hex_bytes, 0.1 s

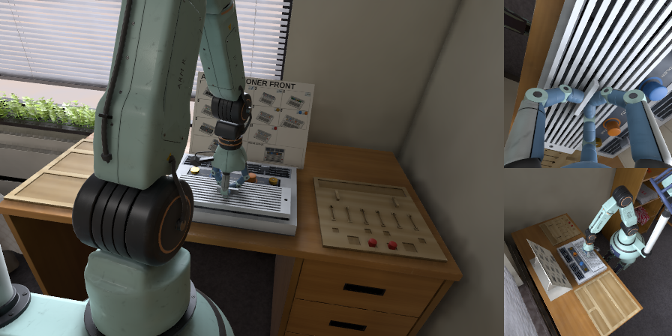R -28 501 651, 0 100 3, 13 -3 99, 4, tips 0 -14 132, 7 5 131, -4 5 131. Base. Camera 562, 4 54 84, 100 -7 0

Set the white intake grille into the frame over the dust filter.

7FF80081A800800800FFF800800800800800800800800800800800800
